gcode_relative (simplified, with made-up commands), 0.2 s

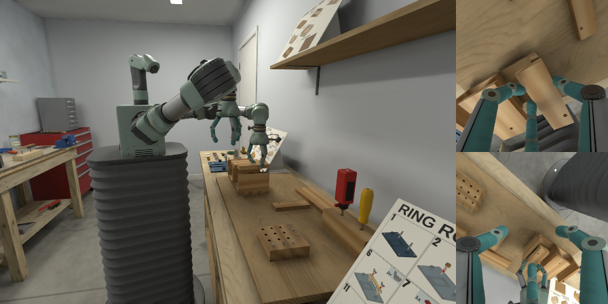R 339 -271 314, 0 0 -100, 4 100 0, 88, tips 0 -52 147, 45 26 146, -45 27 146. L 534 -165 171, -3 -4 -100, -15 -99 5, 41, tips 0 45 147, 15 -11 145, -18 -11 145. Base. Camera 32 -1079 462, 34 91 -22, 94 -35 -1

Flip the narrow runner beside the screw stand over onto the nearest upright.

T1 G91 G1 X0.0 Y0.0 Z0.0 A0.0 B0.0 C0.0 S88.5
T2 G91 G1 X-1.0 Y2.4 Z-8.5 A-0.2 B0.5 C0.1 S26.2
